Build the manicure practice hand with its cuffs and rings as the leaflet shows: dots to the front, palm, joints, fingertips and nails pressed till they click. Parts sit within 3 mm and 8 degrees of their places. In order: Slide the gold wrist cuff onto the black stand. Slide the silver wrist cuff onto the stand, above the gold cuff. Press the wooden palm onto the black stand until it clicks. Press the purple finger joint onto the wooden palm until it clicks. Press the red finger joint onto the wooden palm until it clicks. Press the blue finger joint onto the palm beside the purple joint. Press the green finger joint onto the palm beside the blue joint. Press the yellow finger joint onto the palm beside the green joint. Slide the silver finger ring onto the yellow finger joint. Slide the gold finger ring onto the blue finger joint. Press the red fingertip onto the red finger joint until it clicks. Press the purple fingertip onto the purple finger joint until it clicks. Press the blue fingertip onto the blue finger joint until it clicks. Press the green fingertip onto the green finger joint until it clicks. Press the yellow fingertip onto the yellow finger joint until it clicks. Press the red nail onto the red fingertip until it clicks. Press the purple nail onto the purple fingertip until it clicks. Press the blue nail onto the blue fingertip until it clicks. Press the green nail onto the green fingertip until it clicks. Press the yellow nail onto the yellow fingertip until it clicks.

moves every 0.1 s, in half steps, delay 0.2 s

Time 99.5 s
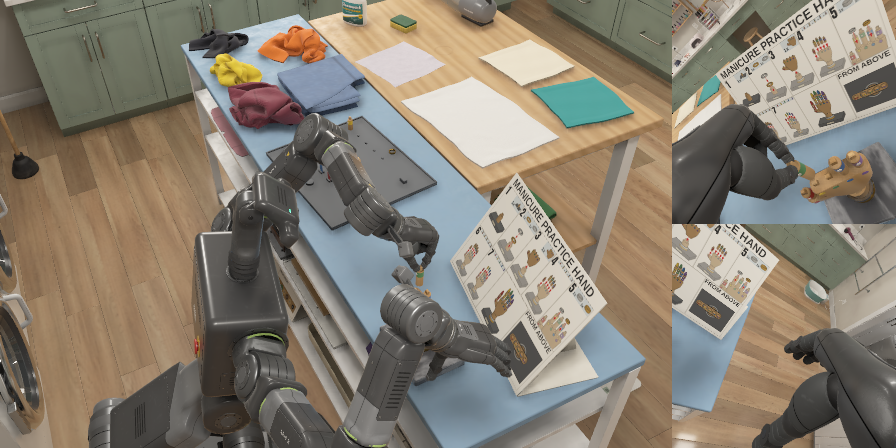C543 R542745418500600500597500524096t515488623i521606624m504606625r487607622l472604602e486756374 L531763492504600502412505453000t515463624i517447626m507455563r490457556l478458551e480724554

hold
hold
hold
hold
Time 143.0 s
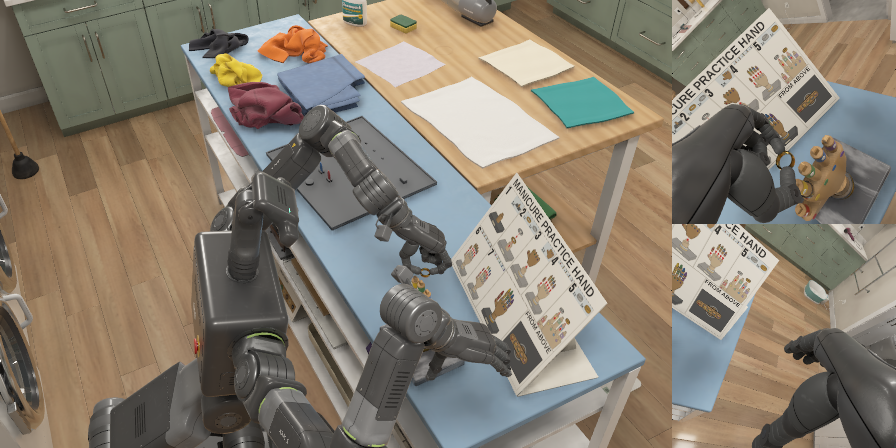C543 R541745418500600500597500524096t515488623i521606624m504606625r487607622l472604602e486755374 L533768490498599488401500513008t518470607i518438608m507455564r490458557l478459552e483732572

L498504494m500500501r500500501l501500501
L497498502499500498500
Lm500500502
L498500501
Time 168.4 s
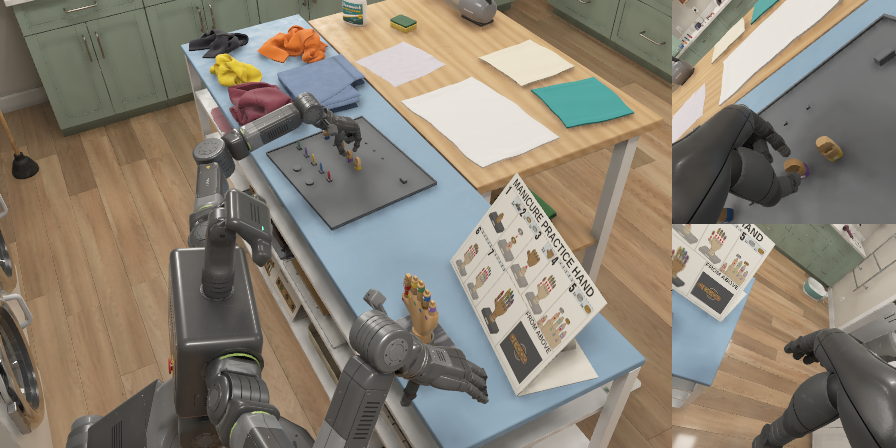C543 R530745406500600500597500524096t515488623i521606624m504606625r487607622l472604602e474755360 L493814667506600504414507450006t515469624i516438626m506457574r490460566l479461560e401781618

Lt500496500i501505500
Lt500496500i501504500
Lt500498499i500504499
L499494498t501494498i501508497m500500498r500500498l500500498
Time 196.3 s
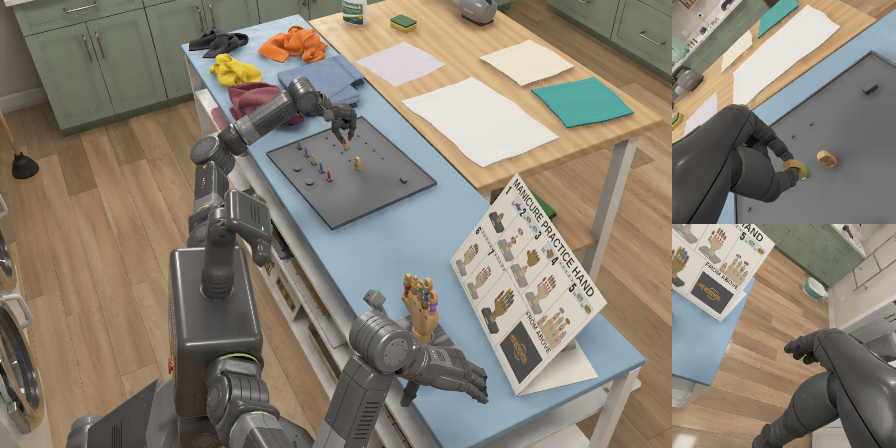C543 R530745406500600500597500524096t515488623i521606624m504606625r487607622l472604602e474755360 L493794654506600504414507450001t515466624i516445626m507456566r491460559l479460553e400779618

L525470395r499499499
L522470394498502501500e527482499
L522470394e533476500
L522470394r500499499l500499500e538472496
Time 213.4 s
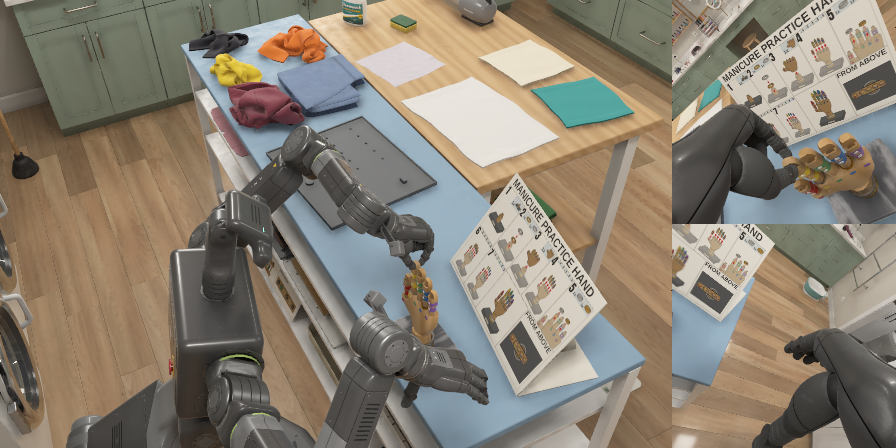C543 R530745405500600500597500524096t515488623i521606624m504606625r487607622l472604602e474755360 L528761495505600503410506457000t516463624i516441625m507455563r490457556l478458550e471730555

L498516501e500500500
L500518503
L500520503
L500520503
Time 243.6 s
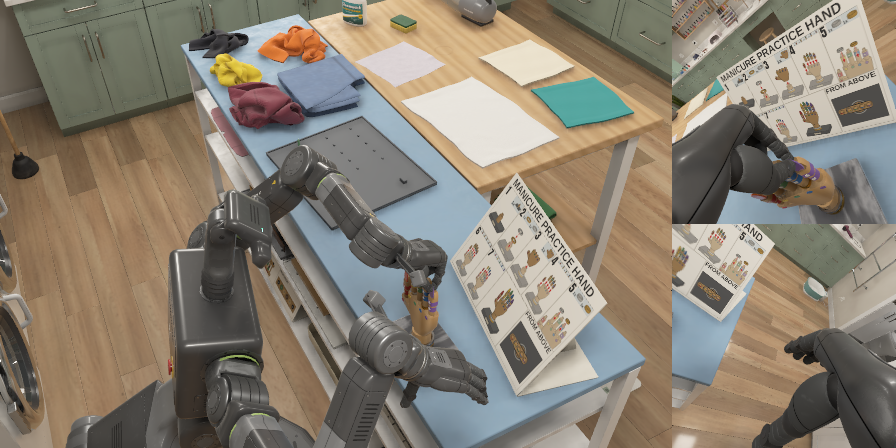C543 R530745405500600500597500524096t515488623i521606624m504606625r487607622l472604602e474755361 L534763480511599504418511445000t515455623i516445626m506455563r490457557l478458551e473729535

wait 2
L498508501
L498502501t506473485i507534482
L498500501t502490496i502512496
L497498502t500500499i500499500
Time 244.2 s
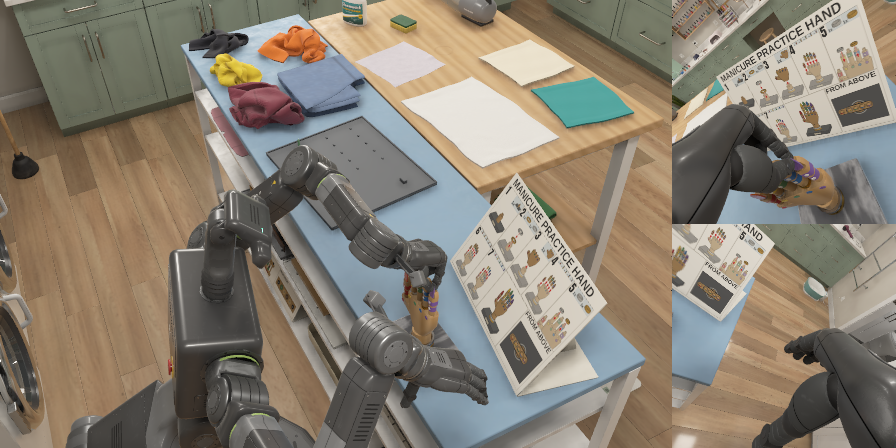C543 R530745405500600500597500524096t515488623i521606624m504606625r487607622l472604602e474755361 L534763480511599504418511445000t515454623i516445626m506455563r489457556l478458551e473729535

Lt500500499i500498500
Lt500500499i499497500
Lt500500499i499497500
L497494502t500505500i499495500m500500502r500501501l500501501
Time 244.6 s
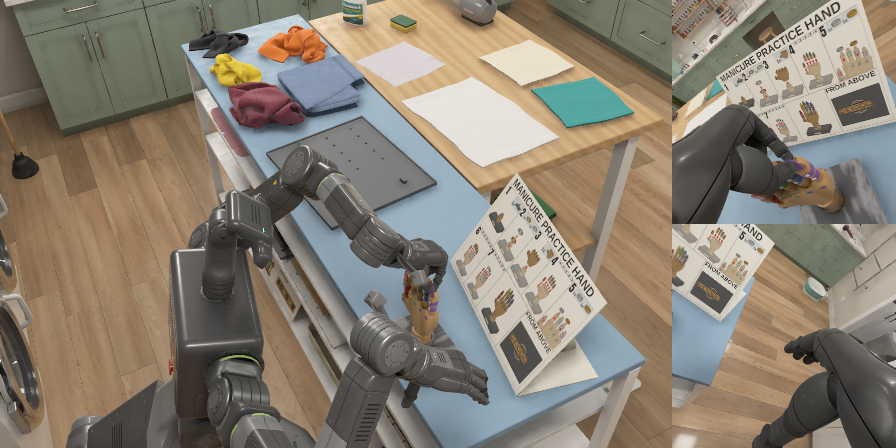C543 R530745405500600500597500524096t515488623i521606624m504606625r487607622l472604602e474755361 L534763480510599504417510445000t514458623i516443626m506455563r489457556l478458551e473729535

L497474502t500509501m500502504r500501502
L495452506t501510501i500498499m500501507r500502506l500501504
L484446535t501505501m500500504r500501504l501503505
L473456569t500501501m500500502r501502504l501502505
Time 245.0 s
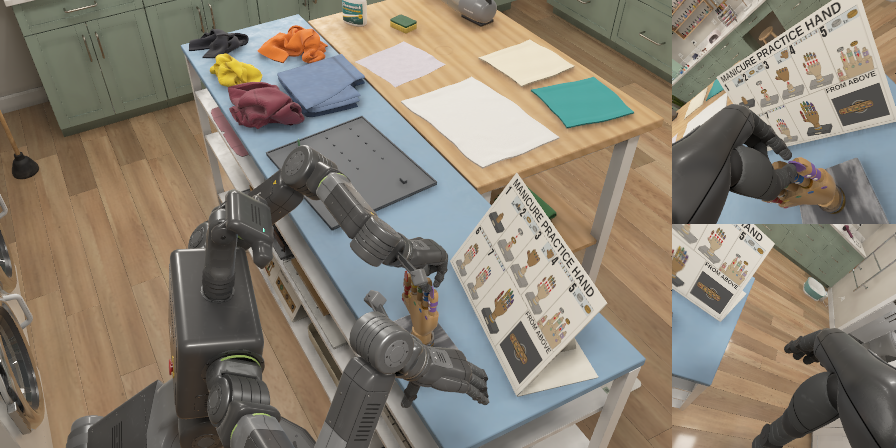C543 R530745405500600500597500524096t515488623i521606624m504606625r487607622l472604602e474755361 L534759481510599504417510445002t514465623i515439626m507457566r490458558l478459552e472728535

L465478595m500500502r501502503l501501504e476484590
L461504606r500501503e474492604
L461520606501502502500m500500502e475504608
L461526603m500500502r500499501l500500501e472514605
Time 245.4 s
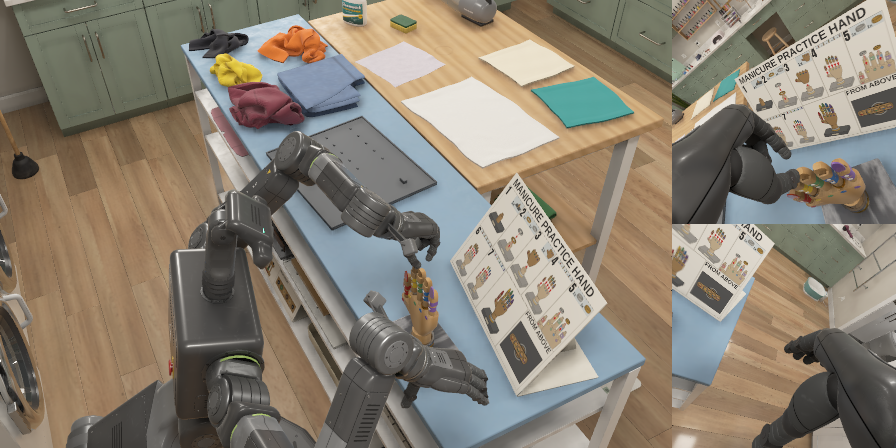C543 R530745406500600500597500524096t515488623i521606624m504606625r487607622l472604602e474755361 L529753495510599504417511445005t515468624i516439625m507457570r491461563l479461558e467725552

L461528603m500500502r500499501e469520600
L461528603m500500502r500499501e463526597
L459526605r500500501e456528594
L459528605r500500501e451534591
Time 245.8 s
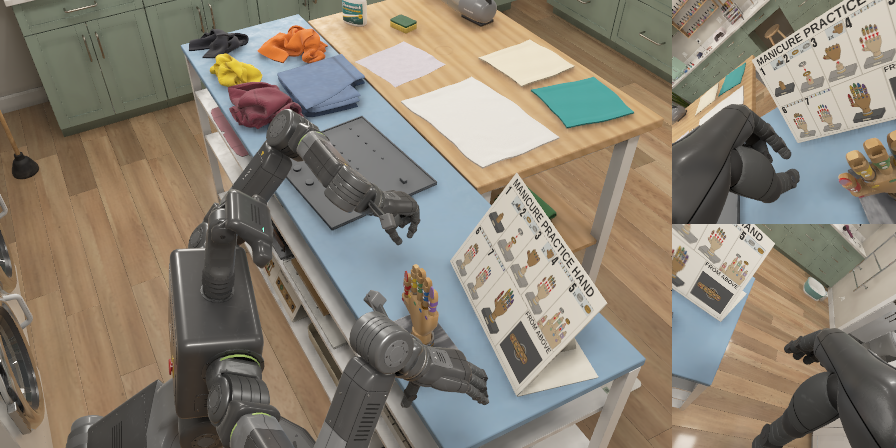C543 R530745405500600500597500524096t515488623i521606624m504606625r487607622l472604602e474755360 L521759517510599504417511446004t515467625i516439625m507457573r490460565l478461559e459728575

L461526603e446538587
L462530605e442546585
L462528605501502502500e436550580
L461528603e431552571
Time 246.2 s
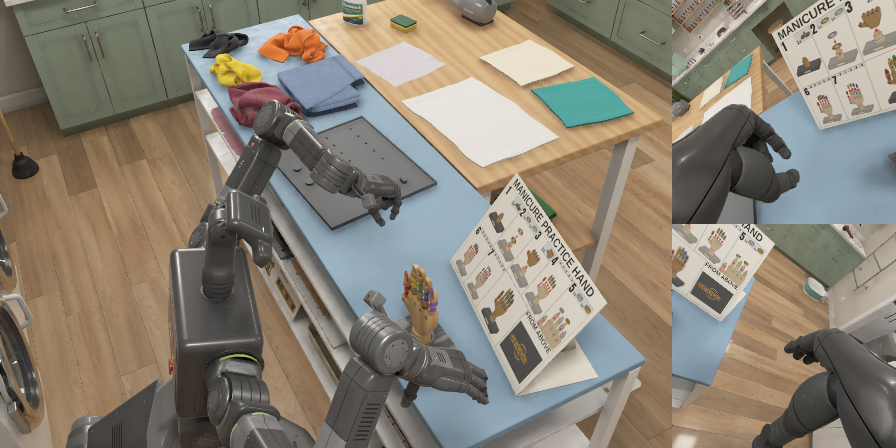C543 R530745405500600500597500524096t515488623i521606624m504606625r487607622l472604602e474755360 L513765539510599504417511446004t515467625i516439625m507457574r490460566l478461559e447737594

L461528606
L461526603
L459526605501500502500
L459528605
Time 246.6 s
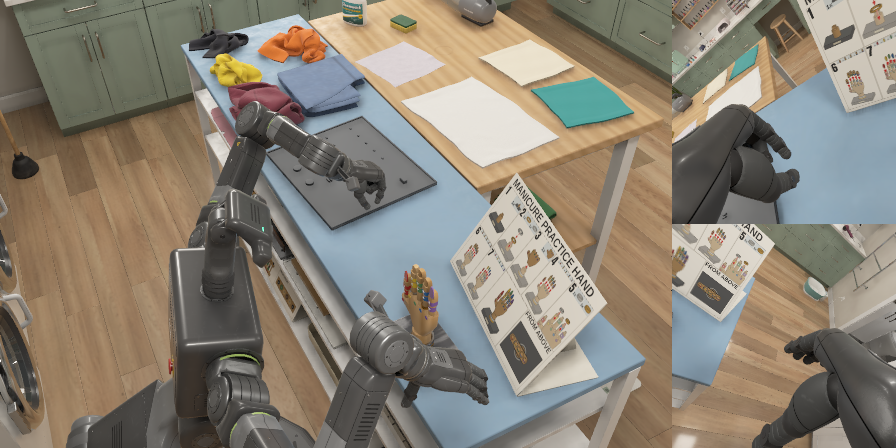C543 R530745405500600500597500524096t515488623i521606624m504606625r487607622l472604602e474755360 L505771561510599504416510447004t515467625i516439625m507457574r490460566l478461559e432749609

L461528603
L462528605
L461528603
L461528603500502500500
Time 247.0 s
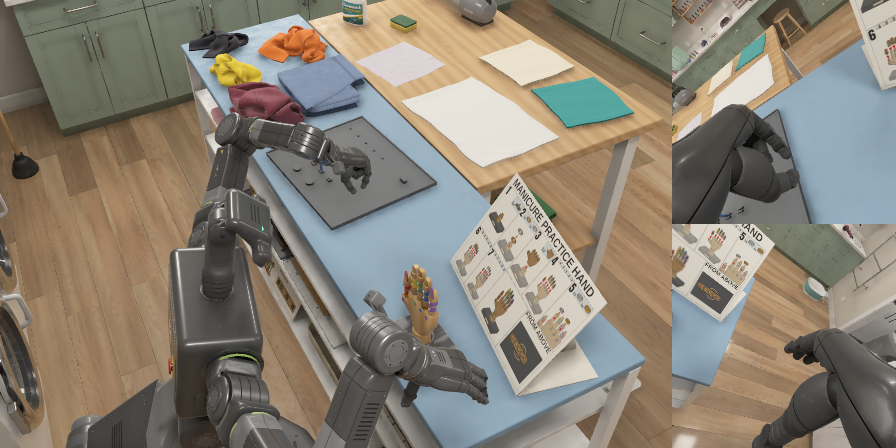C543 R530745406500600500597500524096t515488623i521606624m504606625r487607622l472604602e474755360 L497777583509600504416510447004t515467625i516439625m507457574r490460566l478461559e415764617

L461528601
L463526602
L461528603501500502500
L461528603
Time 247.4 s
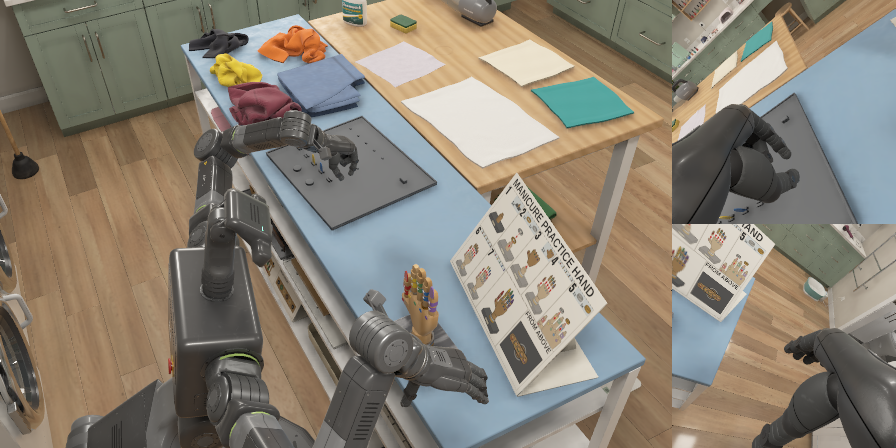C543 R530745406500600500597500524096t515488623i521606624m504606625r487607622l472604602e474755360 L489784605509600504415510448004t515467625i516439625m507457574r490460566l478461559e399777618

L461528603e453540488
L461528603e460536488
L463532599e467532487
L465534598e470524488
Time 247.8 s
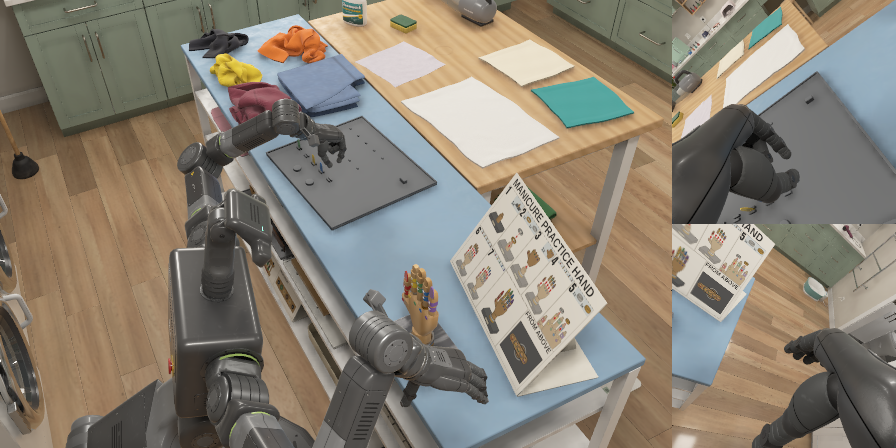C543 R530745406500600500597500524096t515488623i521606624m504606625r487607622l472604602e474756361 L482789624508600504415509448004t515467625i516439625m507457574r490460566l478461559e390784616

L465544595502502499500e473526488
L468552586
L477558558501500502500
L487554533
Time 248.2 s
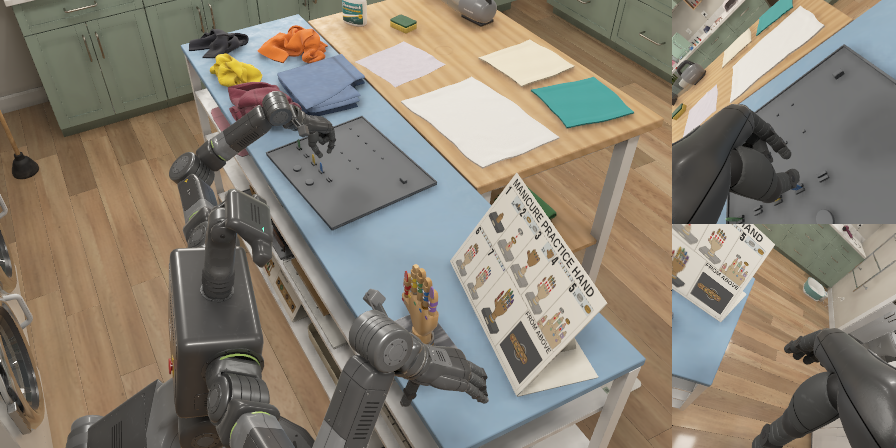C543 R530744406500600500597500524096t515488623i521606624m504606625r487607622l472604602e474755360 L473799648508600504415509449004t515467625i516439625m507457574r490460566l478461559e383791613

L497530512
hold
L499498498
hold
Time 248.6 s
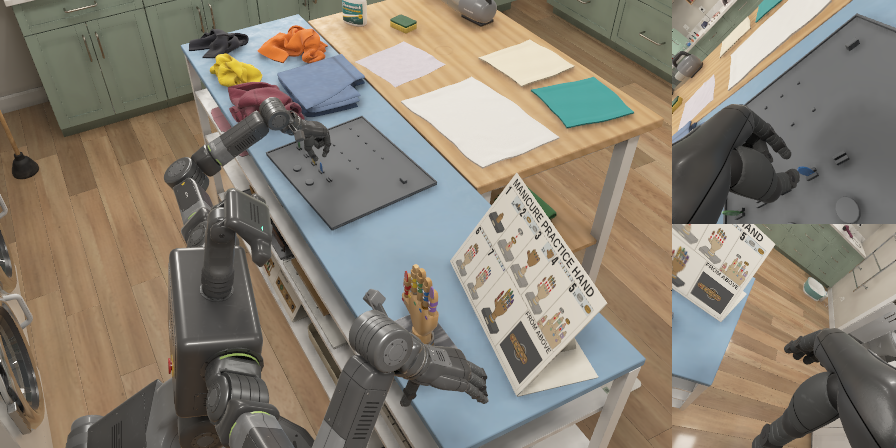C543 R530745406500600500597500524096t515488623i521606624m504606625r487607622l472604602e474755360 L471808655508600504415509449004t515467625i516439625m507457574r490460566l478461559e380792612

hold
hold
L502498496
hold
L502498496
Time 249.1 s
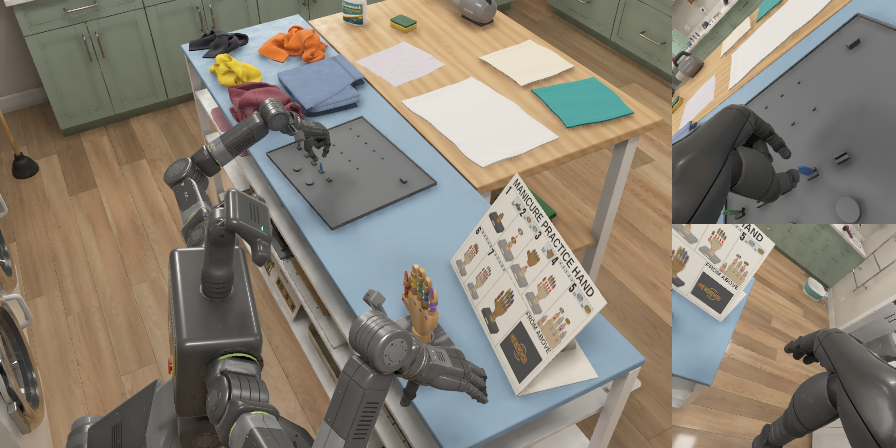C543 R530745406500600500597500524096t515488623i521606624m504606625r487607622l472604602e474755360 L471808654508600504415509448004t515467625i516439625m507457574r490460566l478461559e380792612

hold
hold
hold
L499508498
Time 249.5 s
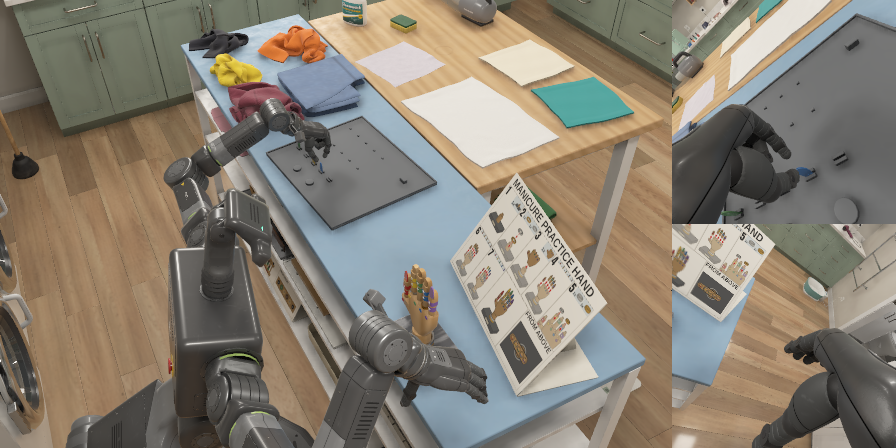C543 R530745406500600500597500524096t515488623i521606624m504606625r487607622l472604602e474755360 L471808654508600504415509448004t515467625i516439625m507457574r490460566l478461559e380792612

L499516498500502500500
L499520498
L499518498t500497500i500502500
L499514498t500494500i500504500
L500506500i500505500
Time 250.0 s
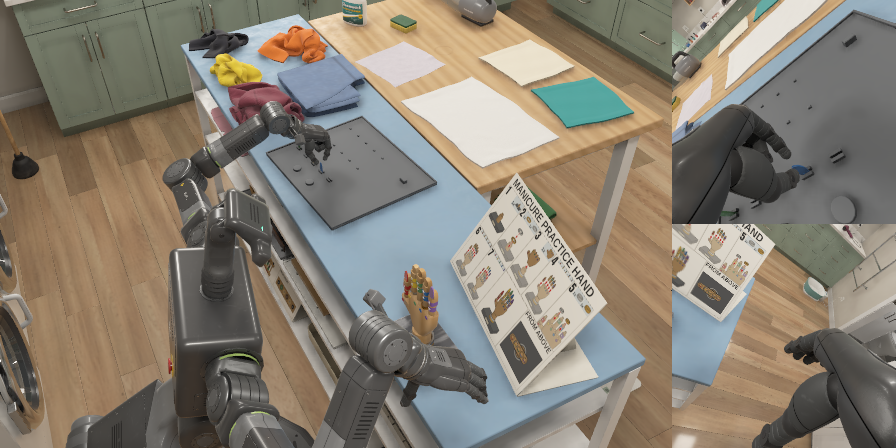C543 R530745406500600500597500524096t515488623i521606624m504606625r487607622l472604602e474755360 L471811654508600504414509449004t515467625i516439625m507457574r490460566l478461559e379792612

Lt500495500i500505500
Lt500495500i501505500
Lt500495500i501505500
Lt500497499i500502499
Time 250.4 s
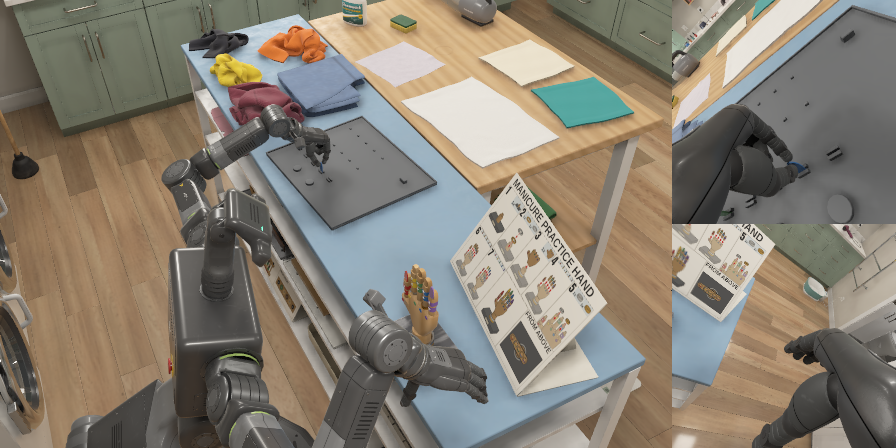C543 R530745406500600500597500524096t515488623i521606624m504606625r487607622l472604602e474755360 L471813654508600504414509449000t515461625i516444626m507457574r490460566l478461559e379793612

Lt501493497i501507497m500500499r500500499l501500499
L500496497t501489495i502510495m500500497r500500497l501500497
L500480497t501489496i502511496
L503458490m500500497r500500497l501500497
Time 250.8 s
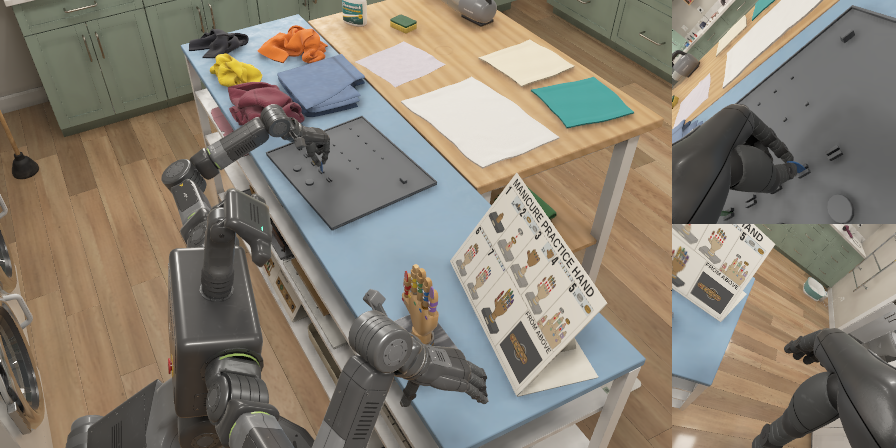C543 R530745406500600500597500524096t515488623i521606624m504606625r487607622l472604602e474755360 L471813654508600504414509449000t515459624i516446625m507457573r490460565l479461559e379793612

L511438469m500500497r500500497
L519428443m500500497r500500497l501499498
L526434422m500500497r500500497l500500498e526486510
L532442407e529486511
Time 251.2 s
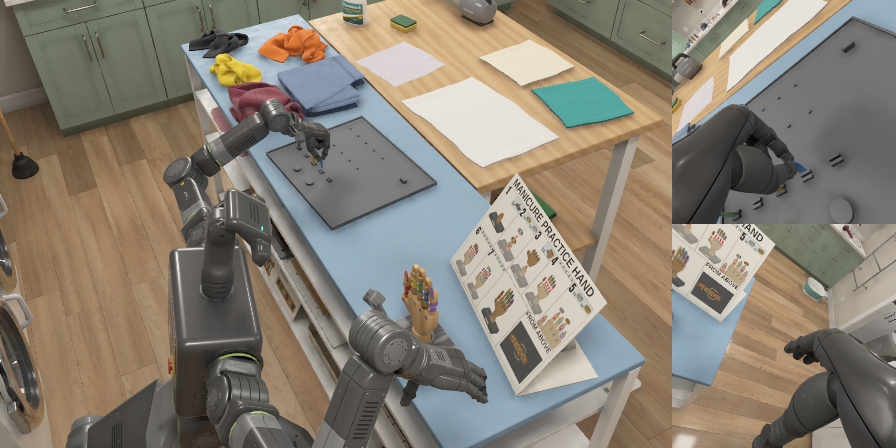C543 R530744406500600500597500524096t515488623i521606624m504606625r487607622l472604602e474755360 L473804650508600504414509449000t515459624i517446625m507457569r490460561l479461555e382790613

L534454400500502500500t502489496m500500497r500499497l500500498
L535458398
L533464399500500500500
L535462395m500499498r499499499l500499499
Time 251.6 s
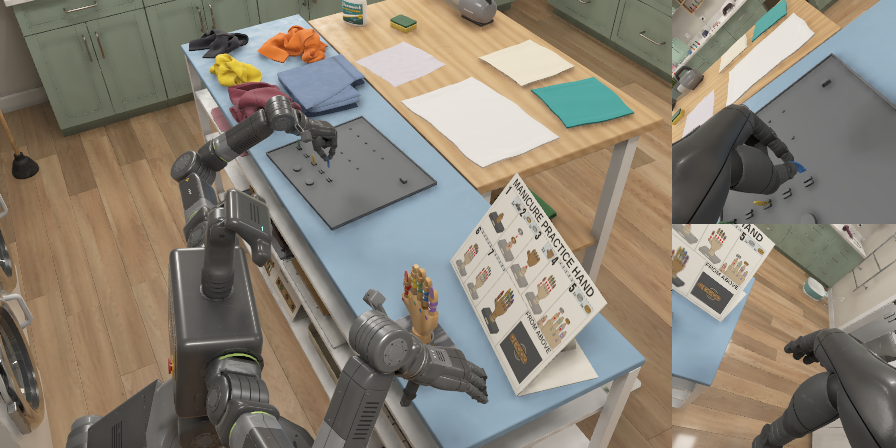C543 R530745406500600500597500524096t515488623i521606624m504606625r487607622l472604602e474755360 L480793630508600505414509450000t515459624i517446625m507457566r491460558l479461553e388786616

L535462398499500498500
L535462398499502498500
L535462398m500499499r500499499l500499499
L535462395
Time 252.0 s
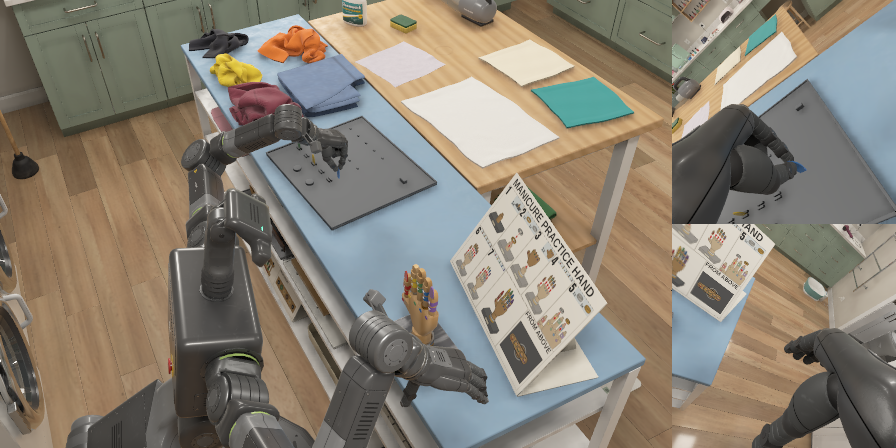C543 R530745406500600500597500524096t515488623i521606624m504606625r487607622l472604602e474755360 L487785609509599505414510449000t515459624i517446625m507456563r490459557l479460552e399777618

L533464399e574432491
L533462399e573426484
L533460399e577424476
L533462396e580426469
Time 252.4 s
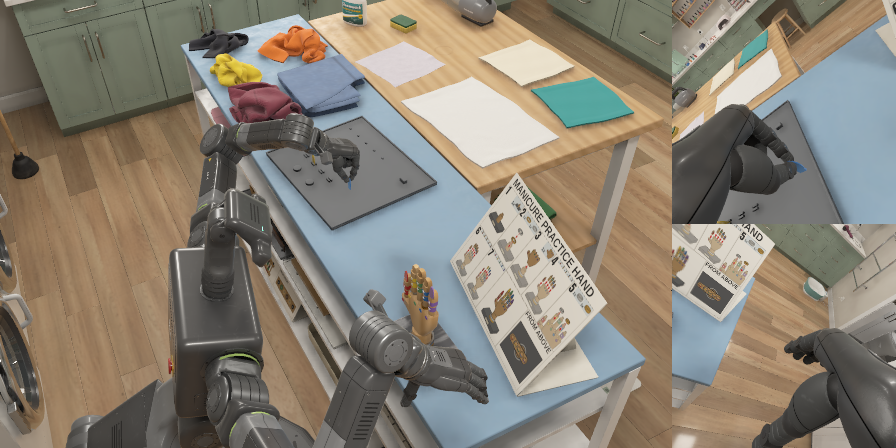C543 R530745406500600500597500524096t515488623i521606624m504606625r487607622l472604602e474756361 L495778587509599505414510450000t515459624i517446625m507455563r490458556l478459551e414763616

L532464397
L533462396500502497500
L533462399
L533462399e573436434
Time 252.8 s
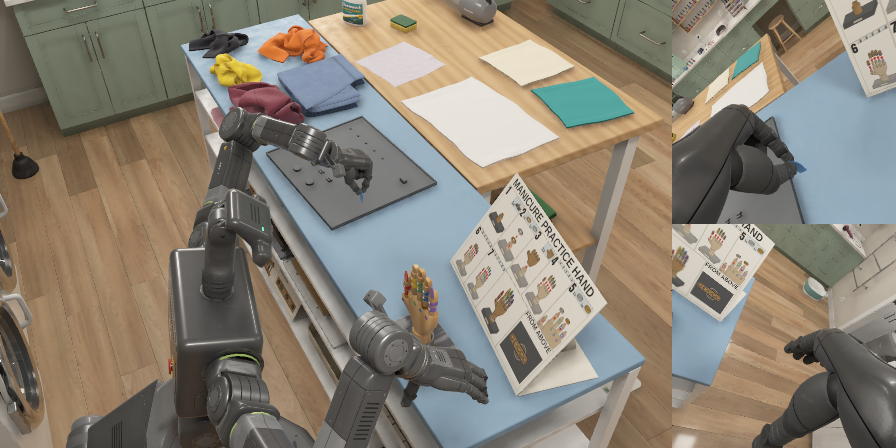C543 R530745406500600500597500524096t515488623i521606624m504606625r487607622l472604602e474755360 L502770565509599505414510450000t515459624i517446625m507455563r490458556l478459551e432748608

L533462399e568438427
L533462399e564444423
L533462399e559448416
L531464400
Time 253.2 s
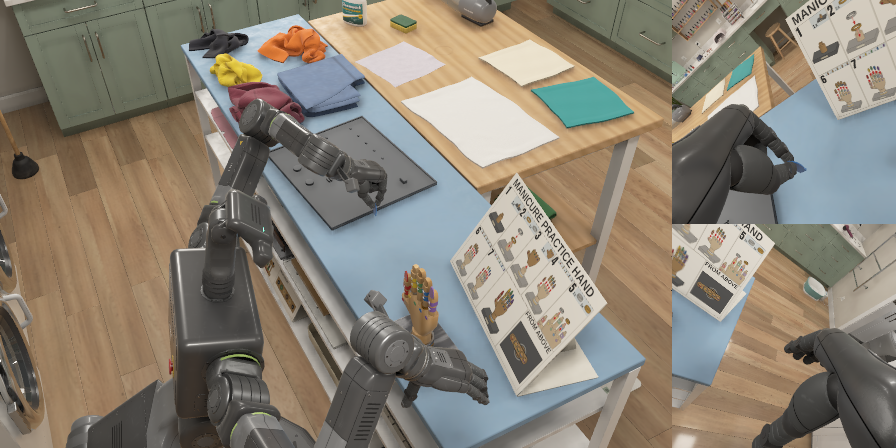C543 R530745405500600500597500524096t515488623i521606624m504606625r487607622l472604602e474755360 L510762543510599505414511451000t515459624i517446625m507455563r490458556l478459551e447735593

L531462400
L531462400
L533462399500502497500
L531464400e531472396
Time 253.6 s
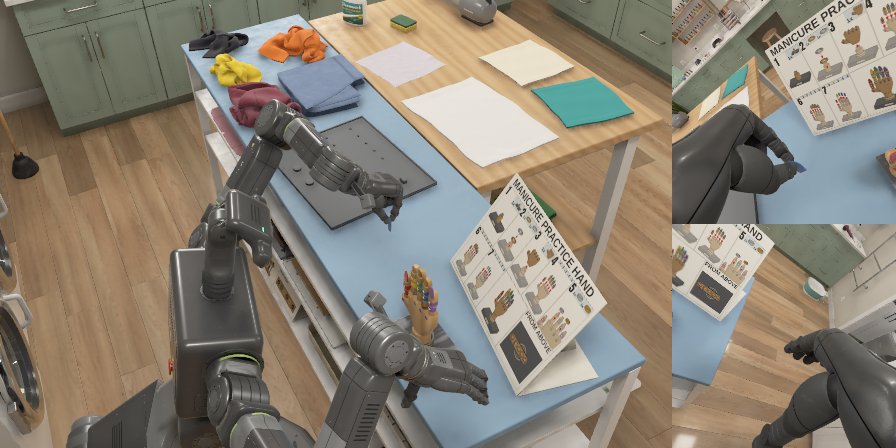C543 R530745405500600500597500524096t515488623i521606624m504606625r487607622l472604602e474755360 L517755522510599505414511451000t515459624i517446625m507455563r490458556l478459551e458726574

L531466400e524476393
L533470399
L533490402
L529512410
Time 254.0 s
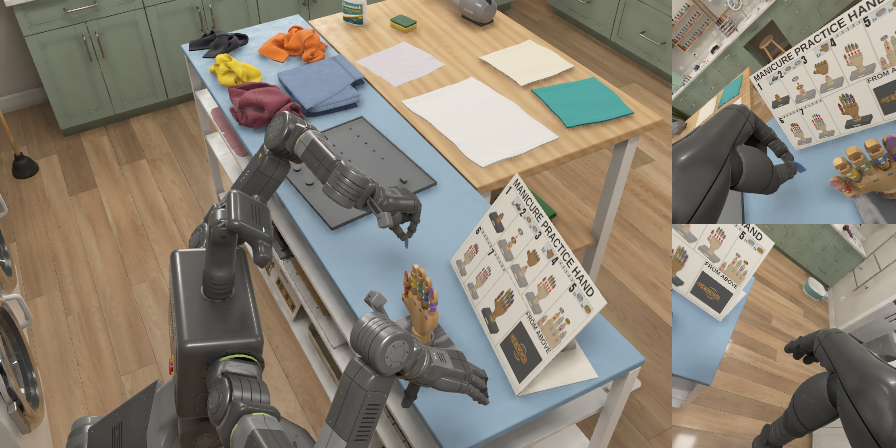C543 R530745405500600500597500524096t515488623i521606624m504606625r487607622l472604602e474755360 L525747500510599506413512452000t515459624i517446625m507455563r490458556l478459551e464722551

L519534443
L506544478
L497530500e505506504
hold
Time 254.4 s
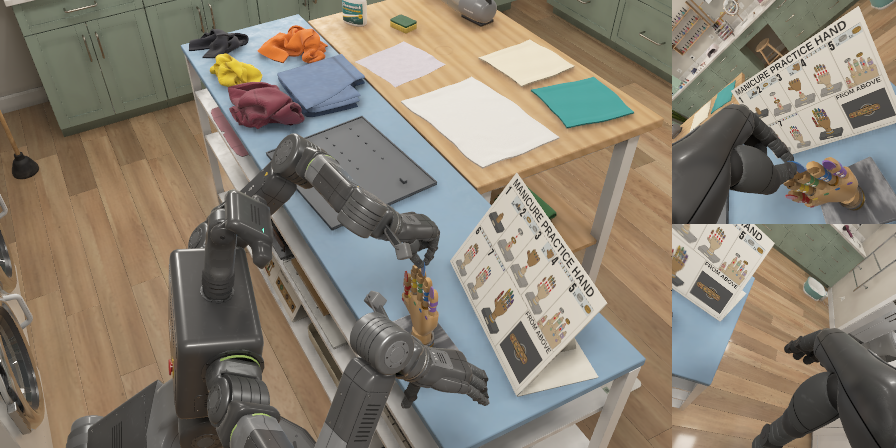C543 R530745405500600500597500524096t515488623i521606624m504606625r487607622l472604602e474755361 L531752484510599506413512452000t515459624i517446625m507455563r490458556l478459551e469725539

L497498502
hold
hold
hold
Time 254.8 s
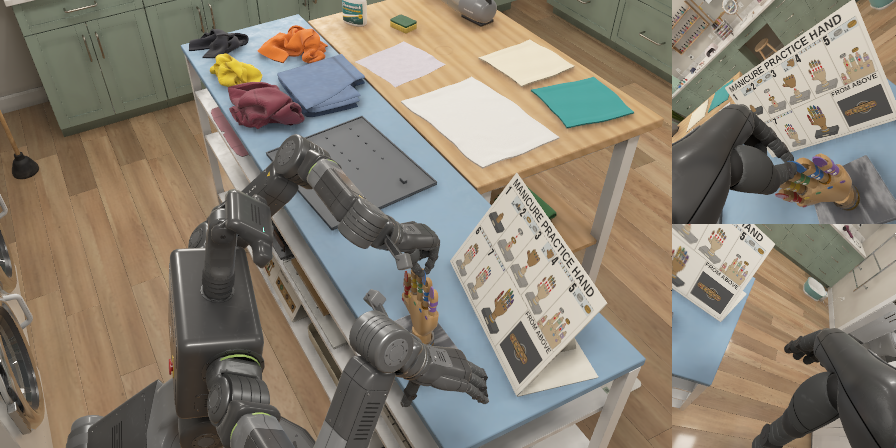C543 R530745406500600500597500524096t515488623i521606624m504606625r487607622l472604602e474755361 L531754484511599506413512452000t515459624i517446625m507455563r490458556l478459551e469725539

L495498504
L494498505
hold
hold
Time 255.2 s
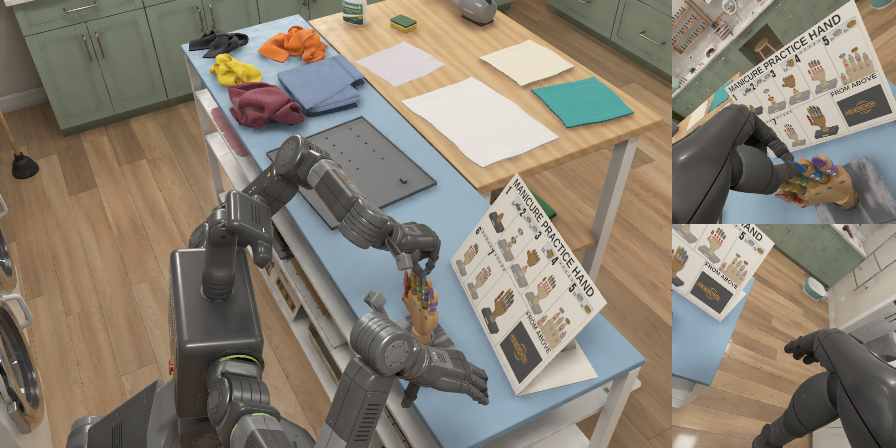C543 R530745405500600500597500524096t515488623i521606624m504606625r487607622l472604602e474755361 L530755484511599506413512452000t515459624i517446625m507455563r490458556l478459551e469725540

L498498501
hold
L500500503502500496500
L501500504503498490500
L502502503504496489500
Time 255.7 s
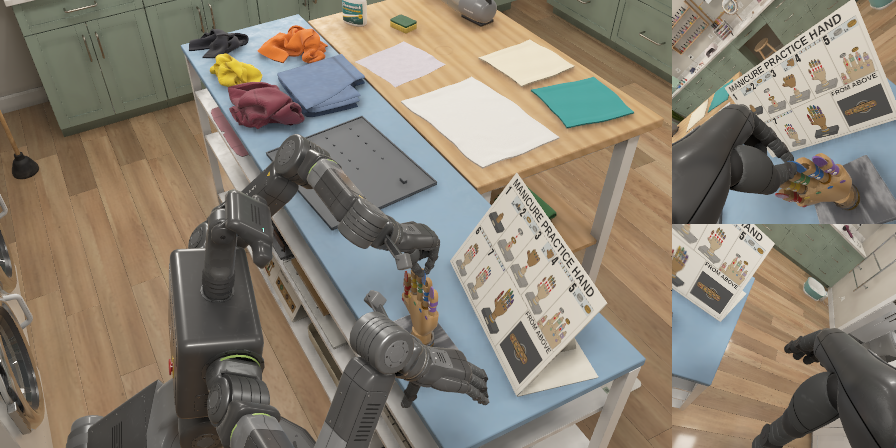C543 R530745405500600500597500524096t515488623i521606624m504606625r487607622l472604602e474755361 L531755484512599506413513452000t515459624i517446625m507455563r490458556l478459551e469725540

L500502503
L498504501
L498504504
L497506502
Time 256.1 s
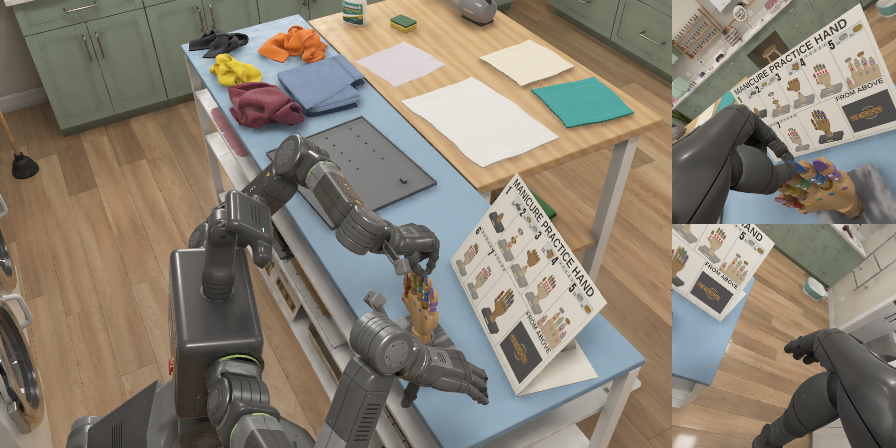C543 R530745405500600500597500524096t515488623i521606624m504606625r487607622l472604602e474755361 L531755484516598508415518450000t515459624i517446625m507455563r490458556l478459551e469725540

L497508502t503490497r500499500l500499500
L498508501
L498506501
hold
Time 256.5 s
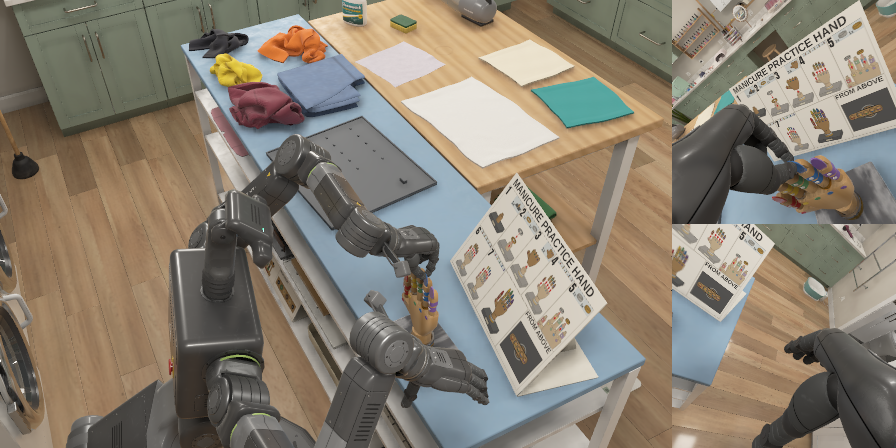C543 R530745405500600500597500524096t515488623i521606624m504606625r487607622l472604602e474755361 L531757485516598508415518450000t515459624i517446625m507455563r490457556l478458551e469725540

hold
hold
hold
L497504502t503485494i503514494m500501501
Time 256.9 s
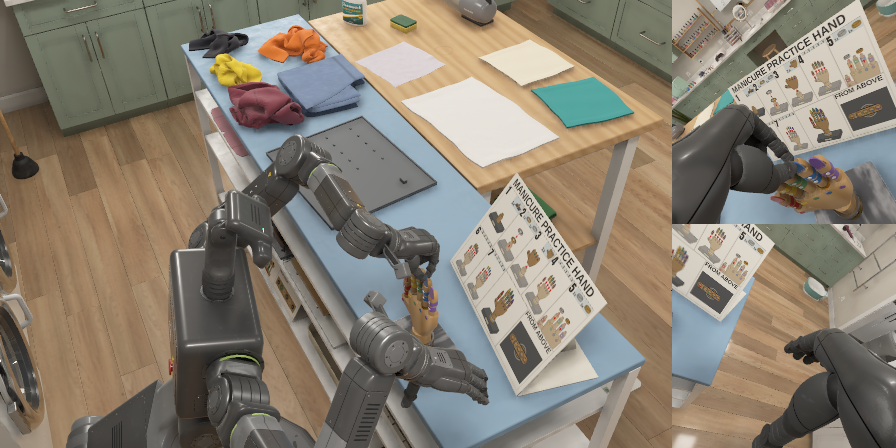C543 R530745405500600500597500524096t515488623i521606624m504606625r487607622l472604602e474755361 L531758484516598508415518450000t516459624i517446625m507455563r490457556l478458551e469725540

L497510502t504473487i505526486r500500501l501501501
L497512502t506463478i507536476
L498516501i507537475
L498518501m500499499r499500499
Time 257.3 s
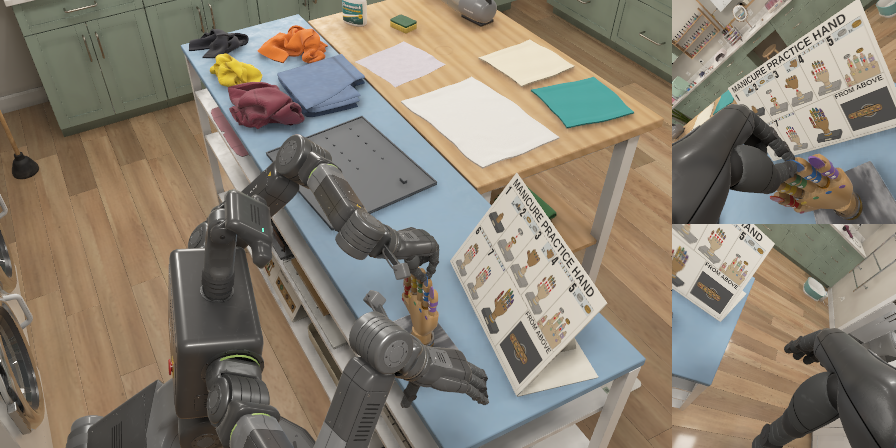C543 R530745405500600500597500524096t515488623i521606624m504606625r487607622l472604602e474755361 L531758485517598508415518450000t515457624i517447625m507456564r490457557l478459552e470726541

L498520501i508536476l500499499
L501518502
L501518502t506464478i508537476r500499499
hold
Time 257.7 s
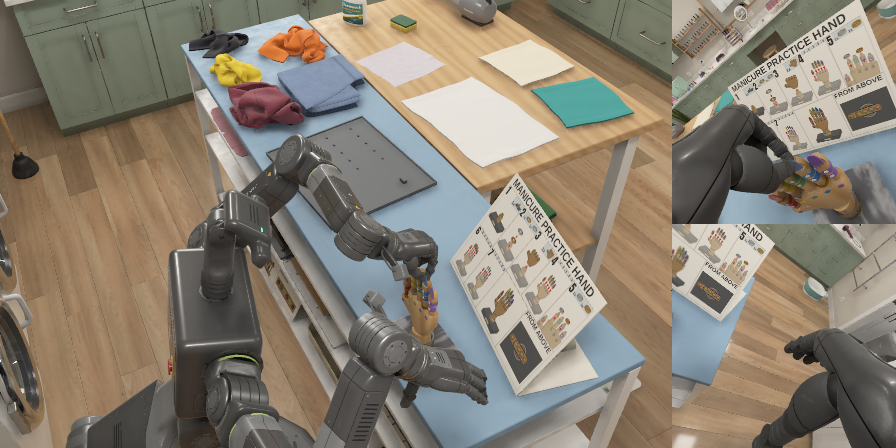C543 R530745405500600500597500524096t515488623i521606624m504606625r487607622l472604602e474755361 L531759484517598508415519450000t515456623i516446625m507455563r490457556l478458551e470726541

hold
L500510503
L498504501t505472485i506530483
L498502501t502490496i502511496
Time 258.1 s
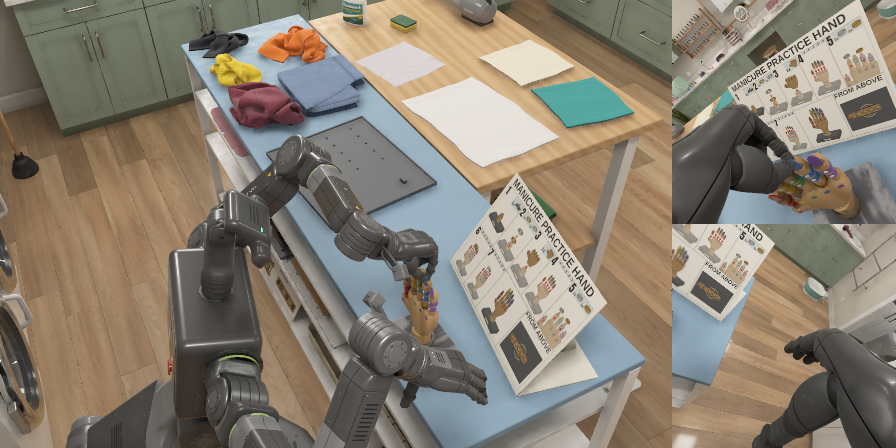C543 R530745405500600500597500524096t515488623i521606624m504606625r487607622l472604602e474755361 L531759484517598508415519450000t514456623i517446625m507455563r490457556l478458551e470726541

L497500502t500500499i500499500
L497500502t500501500i500499500
Lt500501500i500498500
Lt500501500i500498500
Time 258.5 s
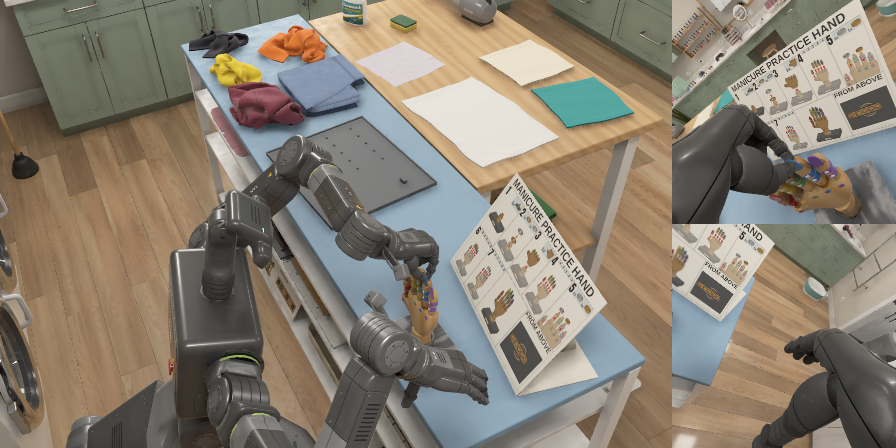C543 R530745405500600500597500524096t515488623i521606624m504606625r487607622l472604602e474755361 L531759484516598508415518450000t514458623i517444626m507455563r490457556l478458551e470726541

L496496501t500506500i499496499m500500502r500501501l500501501
L497474502t501508501i499496500m500499504r500501502l501503503
L493452510i499498500m500501505r500502506l501503504e482482496
L480456543m499502507r500501504l501501505e476480534
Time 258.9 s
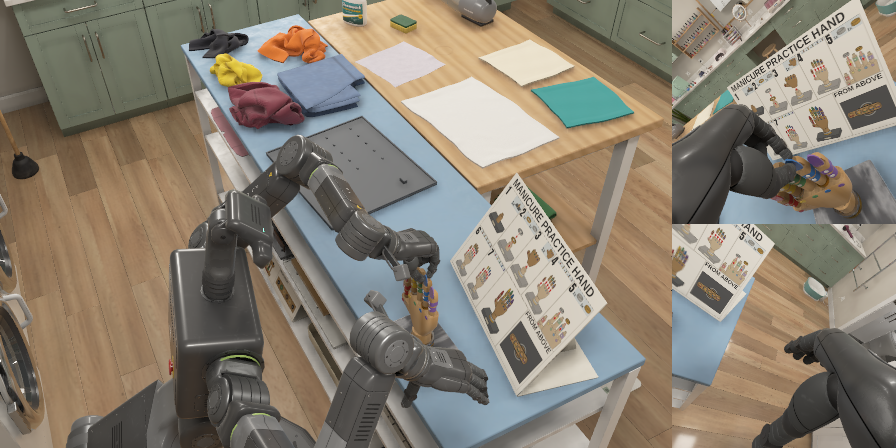C543 R530745405500600500597500524096t515488623i521606624m504606625r487607622l472604602e474755361 L531757484516598508415518450001t514463624i516440625m507454565r490458557l478459552e470725540

L467476581r500503504l500500503e476488577
L461498606498500501500t500501500m500501504r500502504l500500502e474498604
L459512610m500500502l500500502e471506606
L456520607m500500502e468514603
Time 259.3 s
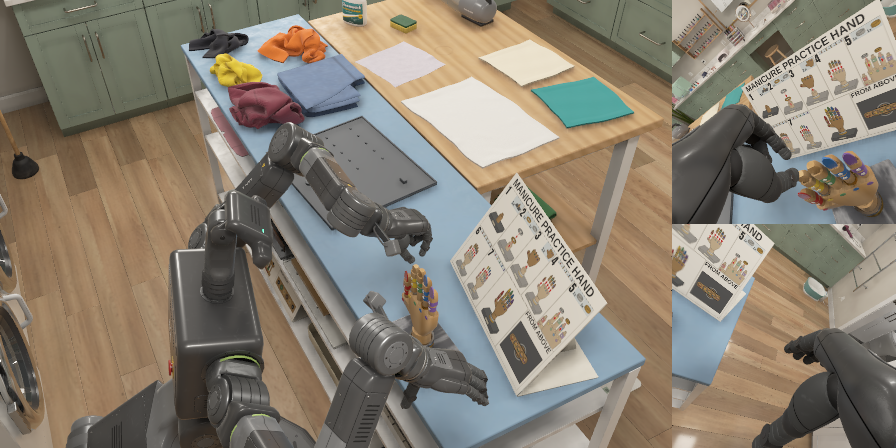C543 R530745405500600500597500524096t515488623i521606624m504606625r487607622l472604602e474755361 L526752498516598508415518451003t515467624i516440625m506457572r490461563l478461557e464722554

L457524604500498503500m500500502r500499501l501500502e464520601
L458524603r500499501e459526597
L458524606r500499501e453532597
L457526609500500503500e447538594
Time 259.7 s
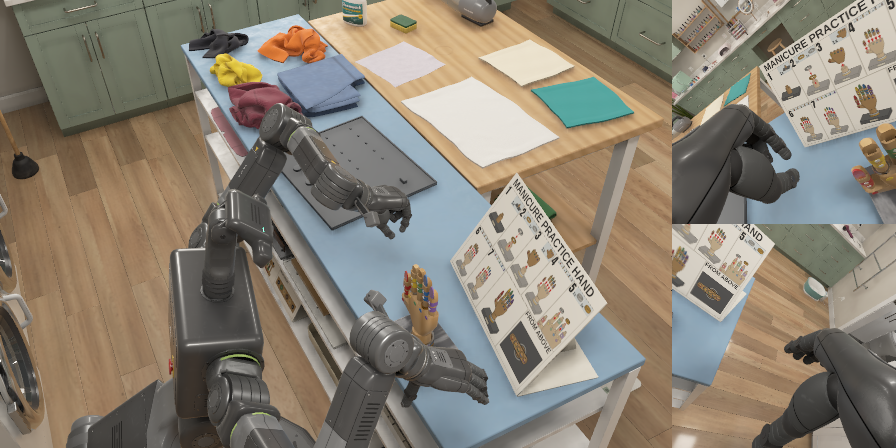C543 R530745405500600500597500524096t515488623i521606624m504606625r487607622l472604602e474755360 L517757520515599507415517450004t515467624i516440625m506457574r490460565l479461559e456726576

L457524609
L456524607
L458524606500498503500
L458524606e427558572
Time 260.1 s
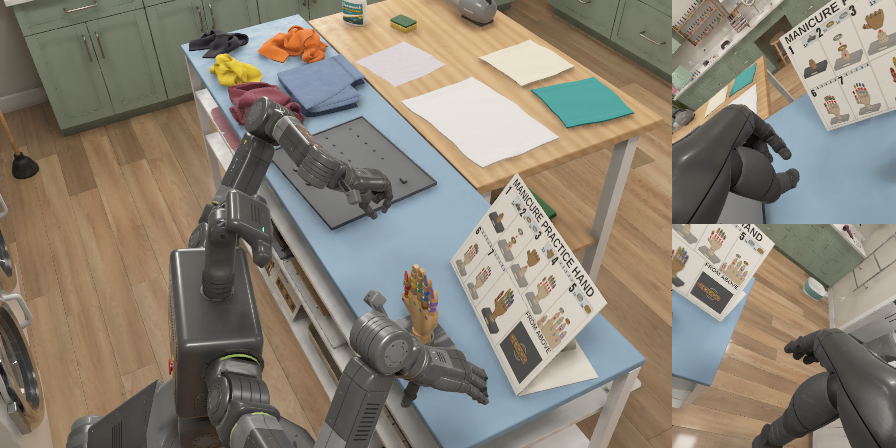C543 R530745406500600500597500524096t515488623i521606624m504606625r487607622l472604602e474755360 L508763543515599507415516450004t515467624i516440625m506457574r490460566l479461559e443736596

L458524606e420560564
L458524606e418566558
L458524606500500503500e419572550
L458526606e419574540
